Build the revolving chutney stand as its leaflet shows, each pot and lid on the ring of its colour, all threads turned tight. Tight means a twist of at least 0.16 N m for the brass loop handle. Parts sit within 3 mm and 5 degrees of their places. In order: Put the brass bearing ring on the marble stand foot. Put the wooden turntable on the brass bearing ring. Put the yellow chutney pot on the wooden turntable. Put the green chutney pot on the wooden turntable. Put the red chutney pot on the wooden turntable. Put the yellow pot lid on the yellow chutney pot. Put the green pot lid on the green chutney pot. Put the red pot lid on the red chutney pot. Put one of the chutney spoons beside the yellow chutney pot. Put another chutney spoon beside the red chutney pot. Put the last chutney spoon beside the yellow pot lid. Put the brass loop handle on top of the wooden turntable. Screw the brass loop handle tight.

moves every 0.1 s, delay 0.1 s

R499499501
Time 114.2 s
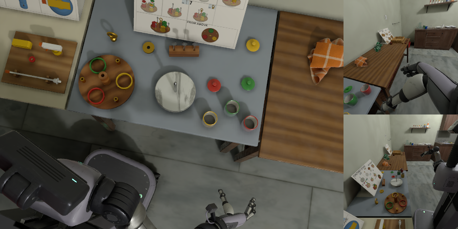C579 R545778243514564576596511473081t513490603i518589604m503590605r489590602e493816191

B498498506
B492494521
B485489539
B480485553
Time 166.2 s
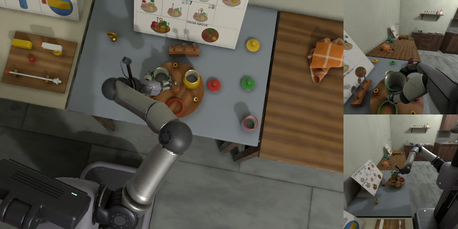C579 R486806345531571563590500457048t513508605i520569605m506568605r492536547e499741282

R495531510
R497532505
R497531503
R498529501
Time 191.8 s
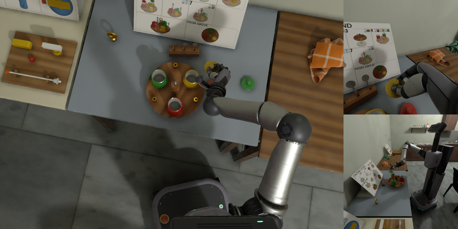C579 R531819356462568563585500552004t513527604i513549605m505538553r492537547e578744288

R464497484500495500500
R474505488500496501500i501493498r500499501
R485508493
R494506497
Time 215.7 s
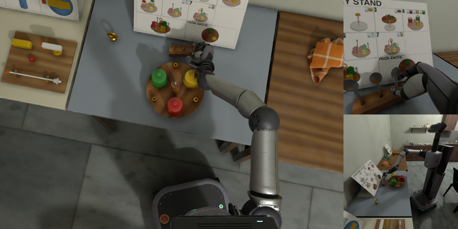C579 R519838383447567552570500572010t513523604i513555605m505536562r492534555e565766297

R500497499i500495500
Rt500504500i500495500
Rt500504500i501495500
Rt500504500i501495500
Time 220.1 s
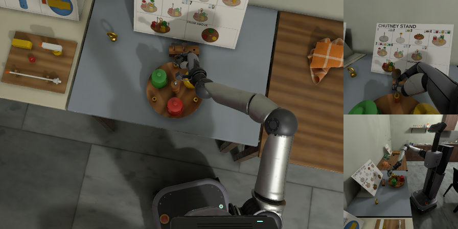C579 R500820364432568526535499594000t513531604i514546606m506537556r492535549e572752292

R500505499
R500512498
R500516498
R500516499t501505499i500495498r500501500
R500510499t500502500i500498500r500501500
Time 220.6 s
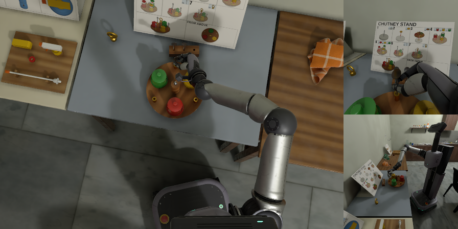C579 R500823364432568526535499594000t513531604i514546606m506537556r492535549e573754293

R500505499t500499500i500501500r500499500
Rt500498500i500502500r500499500
Rt500497499i500503499
Rt500496500i500504500
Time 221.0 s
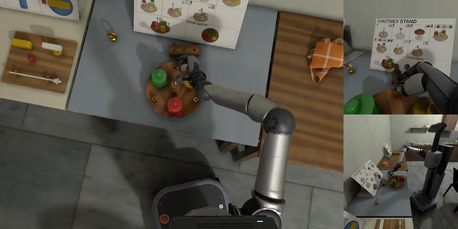C579 R501826364432568526535499594000t513529605i514547606m506537556r492534549e573756294

Rt500497500i500504500
Rt500499500i499503500m500499503r500500503
R500498499t500497500i499505500m500500504r500500505
R506494496t500497500m500500504r500499505
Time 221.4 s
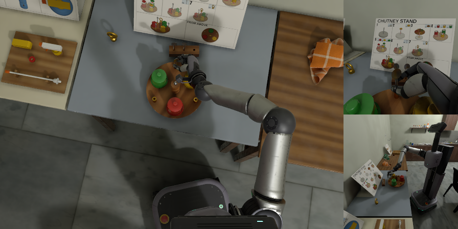C579 R501826364432568526535499594005t513526604i514551606m506536556r492534550e573756294

R514491496m500501504
R523494503500503500500m500500502r500500502
R529502513500506501500t500499500m500500502
R532514526500510501500
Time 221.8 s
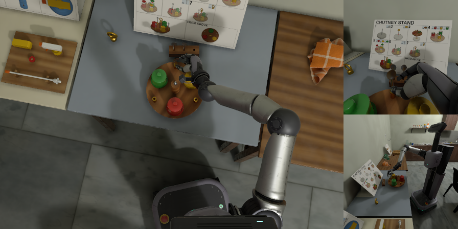C579 R505824364432568527536499593010t513524604i513555606m506537561r492533555e576755293

R531523534500512501500
R519526536500511500500
R503522534500509500500
R491516525
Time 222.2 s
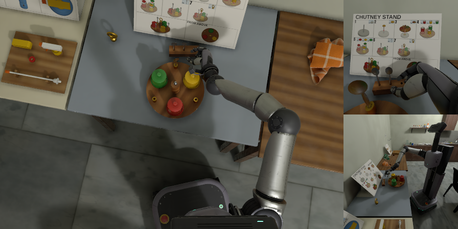C579 R515831374435567535547500588010t513523604i513555606m506536562r492534555e576761294

R485510517
R485505510
R486501508
R490499505
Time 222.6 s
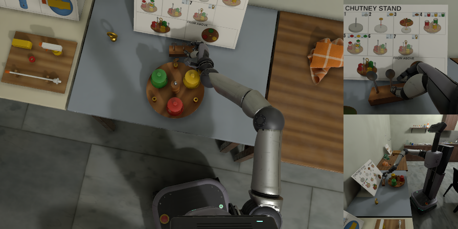C579 R511835382436567537551500586010t513523604i513555606m506536562r492534555e567766297

R494499502
hold
hold
hold
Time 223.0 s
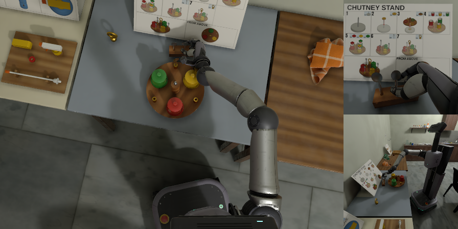C579 R509836384436567538551500586010t513523604i513555606m506536562r492534555e564767297

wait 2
Rt500505500i500494500
hold
Ri501493500
Rt500504500i501493500
Rt500504500i501494500
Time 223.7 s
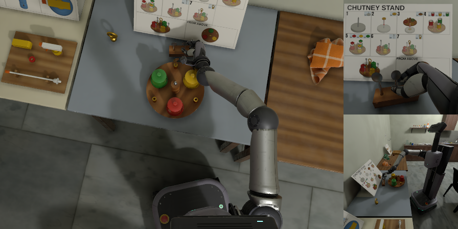C579 R509836384436567538551500586003t513527604i513550606m506536562r492534555e564767297

Rt500504500i501494499
Rt500501500i500496499
Rt500504499i501493498r500500499
Rt500507497i501492497m500500497r500500497
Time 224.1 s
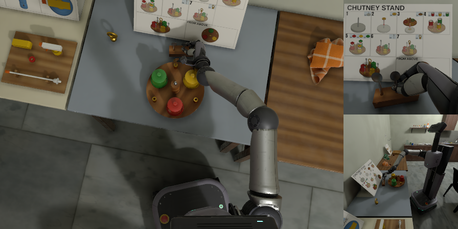C579 R509836384436567538551500586000t513529605i514545606m506536562r492534555e564767297

Rt501509497i502491497
hold
Rt501508498m500500497r500500498
Rr500500498
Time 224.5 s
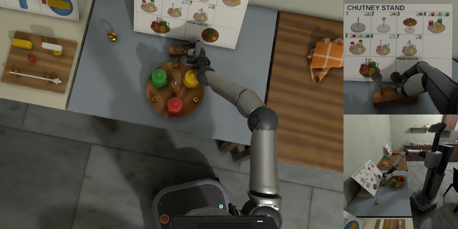C579 R509836384436567538551500586000t512530604i514544606m506536559r492534553e564767297

hold
Rm500500498r500501498
hold
R499494499
R499485499
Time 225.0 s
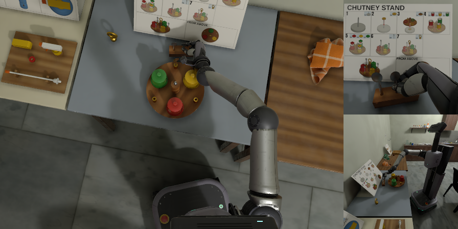C579 R509836384436567538551500586000t512530604i515545606m506537556r492535550e564767297

R499475499e503483497
R499466499e504477495
R498458497
R495448495500499500500
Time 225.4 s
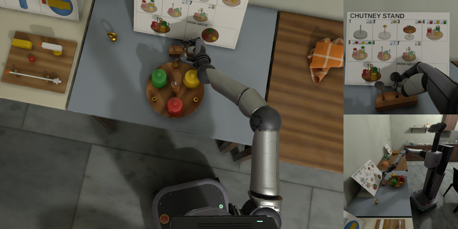C579 R509827384436567538551500586000t512530604i515544606m506537556r492535549e565762296

R485447487500496500500t502508498i500492497m500501499r500500499
R472452476499493500500
R462463465499490500500
R457473457499489500500
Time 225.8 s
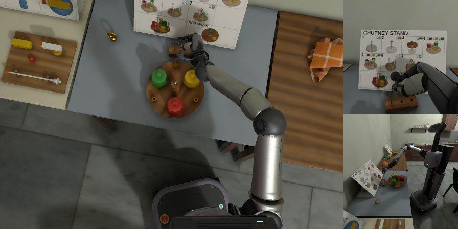C579 R503811379434567534547501588000t513530605i514545606m506537555r492535549e564750292

R459479451499488500500
R464483446499489501500
R471484442499489501500
R476486438499490501500e514482488
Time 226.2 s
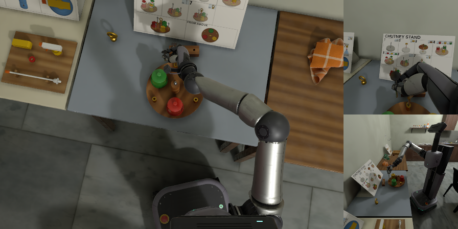C579 R490804362430567525535502594000t513530605i514545606m506538555r492535549e563741288

R480491438499491500500e514486489
R483499440499492500500
R486509449499493500500
R490517461499494500500
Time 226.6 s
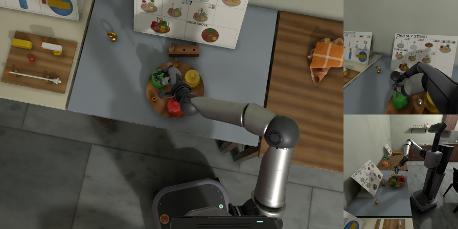C579 R483802341428567517525503597000t513530605i514545606m506538555r492535549e568735284

R493524474
R495529484500497500500
R497529490
R498527495
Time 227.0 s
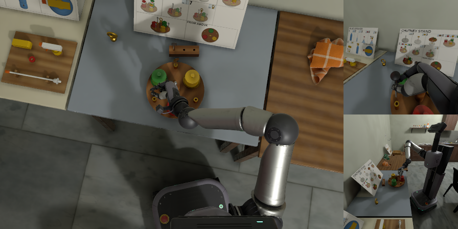C579 R481808332427567513521503598000t513530605i514545606m506538555r492535549e568739286

R499520498
R499511499
R500504499
hold
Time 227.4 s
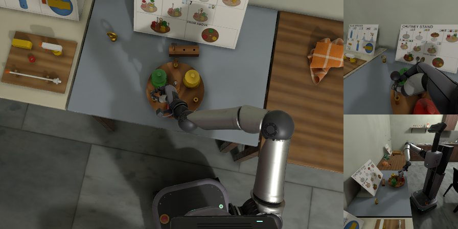C579 R481816331427567513520503598000t513530605i514545606m506538555r492535549e568744289

hold
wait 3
R500500500
R500502501
hold
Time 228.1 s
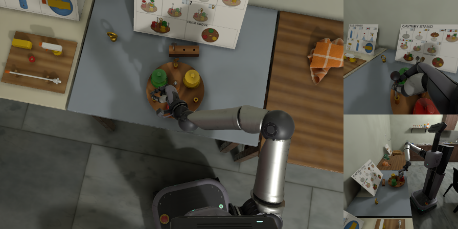C579 R481816331427567513520503598000t513530605i514545606m506538555r492535549e568744290

R500503501
R500504500
R500506499
hold
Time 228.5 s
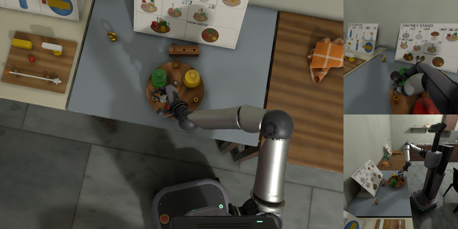C579 R481818331427567513520503598000t513530605i514545606m506538555r492535549e568745290

R499502499
hold
hold
hold
R500506499
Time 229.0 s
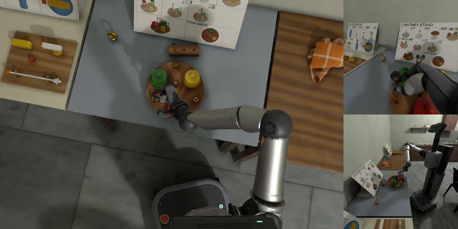C579 R481819331427567513520503598000t513530605i514545606m506538555r492535549e567746291

R500512498
R500516498
R499515498t501506498i501495498
R499511498t500502499i500498499
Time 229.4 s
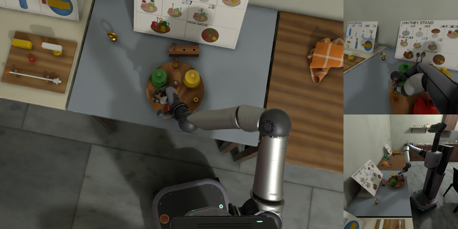C579 R481823331427567513520503598000t513530605i514545606m506538555r492535549e567749292

Rt500499500i500501500
Rt500498500i500502500
Rt500497500i500503500
Rt500495500i499504500
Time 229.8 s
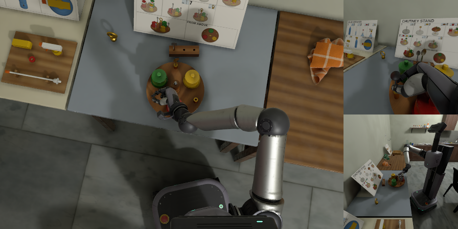C579 R481825331427567513520503598001t513528605i514547606m506538555r492535549e567751293

Ri499506500m500499503r500499503
Rt500499500m500499504r500499505
Rt500501500i500503500m500501504
Rt500502500m500501503r500500504
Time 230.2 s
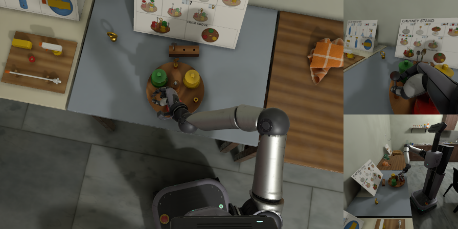C579 R481825331427567513520503598007t513525605i513552606m506537558r492534552e567751293

R501498499t500498500i500503500m500500502
R507494498m499500502
R513486497
R513472498m500500501
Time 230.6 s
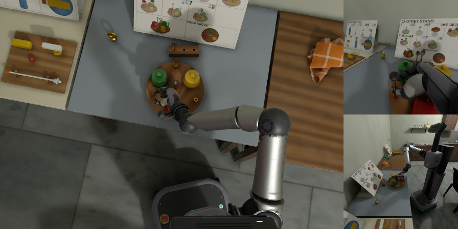C579 R482824331427567513520503598010t513524605i513555606m505537561r492534555e567750292

R510459503r500500501
R511457519500501500500m500499501
R515464536500502499500
R520477552501503499500
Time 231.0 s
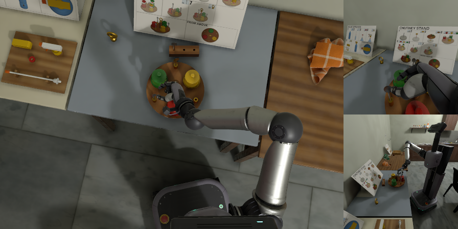C579 R487812334427567513520503598010t513523605i513555606m505537562r492534556e572742288

R523487560501504499500e500500500
R524494563501504499500
R524496564501504499500
R524498563501504499500
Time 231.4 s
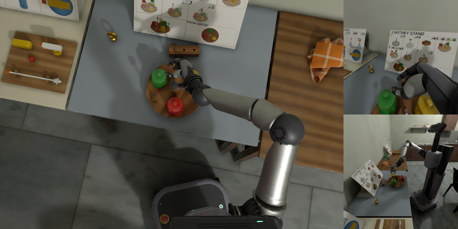C579 R493808352428568516524502597010t513523605i513555606m505537562r492534556e573740286

R524501561501505499500
R520508553501504499500
R516517543501503499500
R511524530501502499500
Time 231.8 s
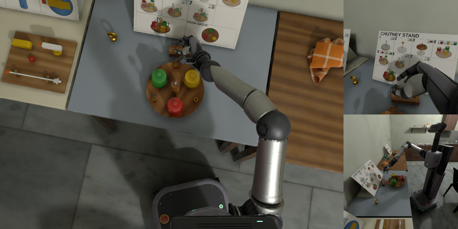C579 R502809375430569520529501596010t513523605i513555606m505537562r492534556e565743289

R508529519
R504531509501501500500
R502532504
R500532501
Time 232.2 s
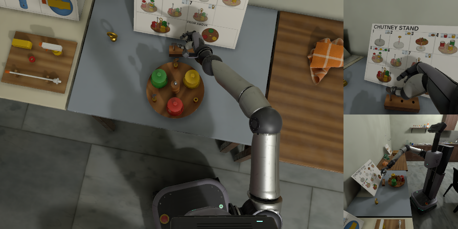C579 R505818382431569521530501595010t513523605i513555606m505537562r492534556e562753293

R500533500
R500533499
R498532499
R494526501
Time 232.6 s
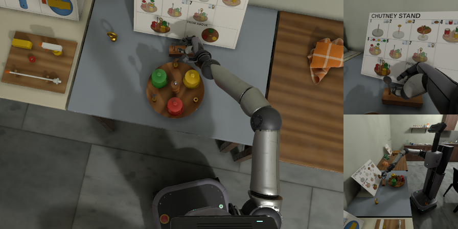C579 R505831382431569522530500595010t513523605i513555606m505537562r492534556e565764296

R488519502
R484510503
R483503503
R488500503
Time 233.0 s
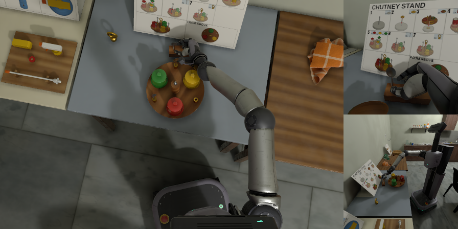C579 R501837383431569522530500595010t513523605i513555606m505537562r492534556e563771297

hold
hold
hold
hold
hold
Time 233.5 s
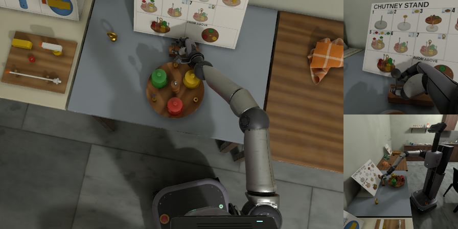C579 R499837384431569522530500595010t513523605i513555606m505537562r492534556e559772297

hold
R500498499
R500497499t500505500i500495500
Ri500494500
Rt500505500i501493500
Rt500505500i501493500
Rt500505500i501493500
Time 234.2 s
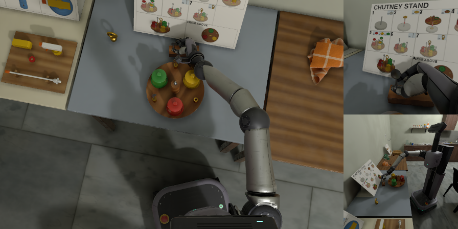C579 R499837384430569522530500595003t513528605i513550606m505537562r492534556e559772297

Rt500505500i501494499
Rt500502499
Rt501507497i501493497m500500499r500500498
Rt501509497m500500497
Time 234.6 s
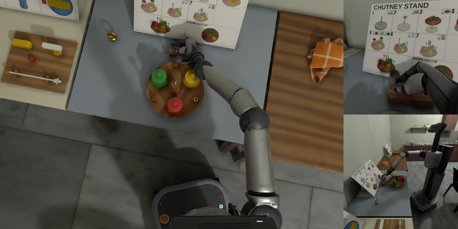C579 R499837384430569522530500595000t513529605i514544606m505537562r492534556e559771297

Ri500496498r500500497
Rt501509497m500500497
Rm500500497r500500498
hold
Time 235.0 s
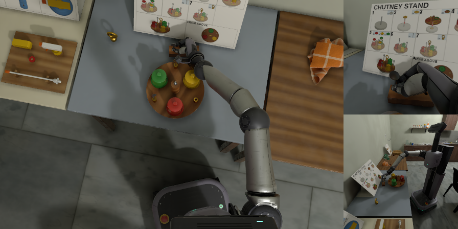C579 R499837384431569522530500595000t513528605i514543605m505537559r492534553e559772297

Rm500500497r500500498
R500497498
R500489498
R500480499r500501498
R500469499
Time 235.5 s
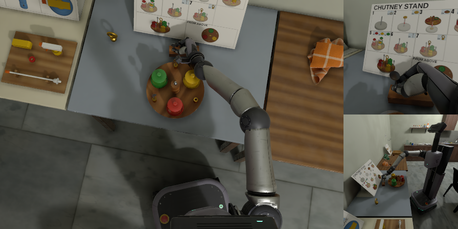C579 R499836384431569522530500595000t512528605i514543605m505537555r492534551e559771297

R499461499
R499450499
R499441498
R500434495500501500500
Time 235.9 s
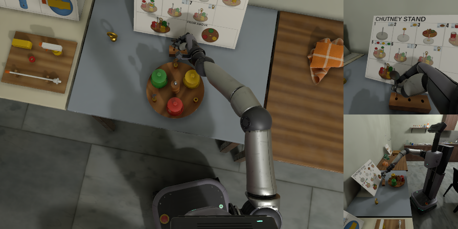C579 R499824384430568522530500595000t512528605i514543605m505537555r492535549e557760295

R503433490500502500500
R510442476500505500500
R517457460499508500500e525447470
R521477445498510500500
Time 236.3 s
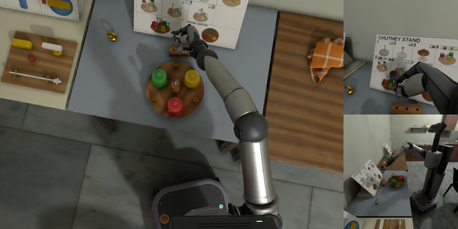C579 R499805382430568523531500595000t512528605i514543605m505537555r492535549e550741287

R522493437498511500500
R521507434498510501500
R520514434499510501500
R520519435499510501500
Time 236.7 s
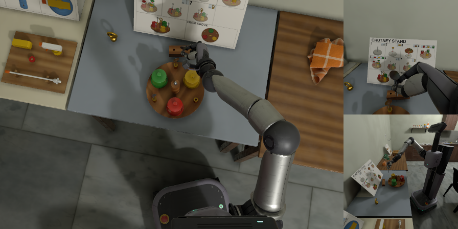C579 R507797365434568530543502590000t512528605i514543605m505537555r492535549e568729279

R519522438499510501500
R517524445499509501500
R515524453499508501500
R511524463499506500500
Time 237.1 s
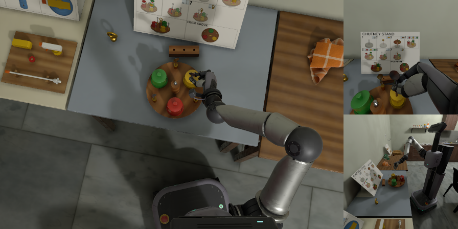C579 R516805342437568538555504584000t512528605i514543605m505537555r492535549e579728275

R509525472500505500500
R505524481500503500500t502509498i500497499
R503523489500502500500
R500515495
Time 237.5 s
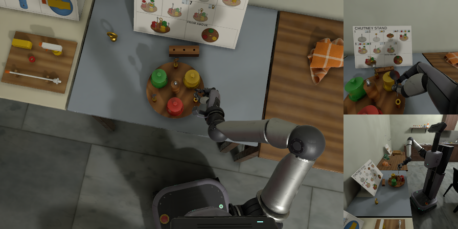C579 R520813331439568542560505580000t513528605i514543605m505537555r492535549e581731278

hold
R499502499
hold
hold
